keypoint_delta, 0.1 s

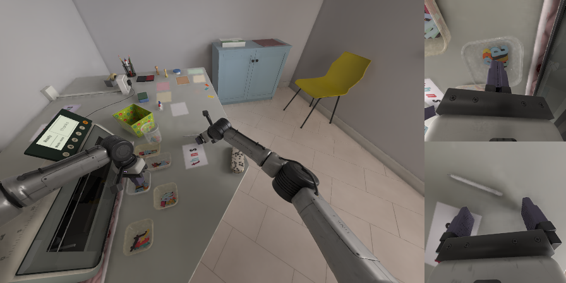R -34 540 536, -40 76 50, 76 -3 65, 94. L -295 526 272, 9 98 -15, -99 10 8, 0. Base. Camera 564, 0 74 68, 100 0 0

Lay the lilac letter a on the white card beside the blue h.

R500500500500501500500500500 L496499500497501501506499499
